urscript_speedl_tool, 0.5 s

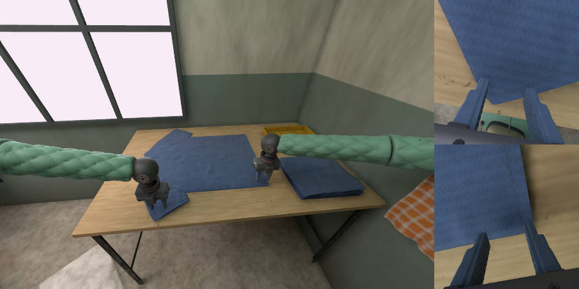R 226 584 532, 0 100 0, 100 0 10, 42. L -243 583 378, 0 100 0, 99 0 10, 42. Base. Head 8 35. Camera 628, 0 58 81, 100 0 0

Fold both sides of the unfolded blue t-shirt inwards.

speedl(in_tool([0.000, 0.001, 0.020, 0.00, 0.00, -0.01]), a=5) # right
rq_move(157) # right
speedl(in_tool([0.000, -0.002, 0.019, 0.00, 0.00, 0.00]), a=5) # left
rq_move(157) # left
set_base([0.000, 0.000, 0.000])
set_head([0.00, 0.00])
